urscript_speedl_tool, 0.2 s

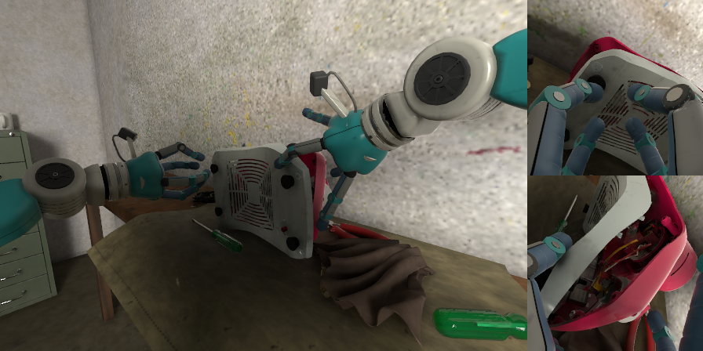R 73 73 399, -47 50 73, 88 21 43, 94, tips 0 -54 123, 95 0 110, 0 54 123, -92 0 112. L -125 94 489, 78 -1 63, 9 -99 -13, 33, tips 0 23 123, 23 0 123, 0 -23 123, -23 0 123. Head 44 12. Camera 234, 0 21 98, 100 0 0

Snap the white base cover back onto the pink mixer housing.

speedl(in_tool([0.000, 0.000, 0.000, 0.00, 0.00, 0.00]), a=5) # right
rq_move(65) # right
set_thumb([0.000, 0.000, 0.000]) # right
set_index([0.000, 0.000, 0.000]) # right
set_middle([0.000, 0.000, 0.000]) # right
set_ring([0.000, 0.000, 0.000]) # right
speedl(in_tool([0.048, -0.012, 0.030, 0.00, 0.00, 0.00]), a=5) # left
rq_move(188) # left
set_thumb([0.000, 0.000, 0.000]) # left
set_index([0.000, 0.000, 0.000]) # left
set_middle([0.000, 0.000, 0.000]) # left
set_ring([0.000, 0.000, 0.000]) # left
set_head([0.00, 0.00])
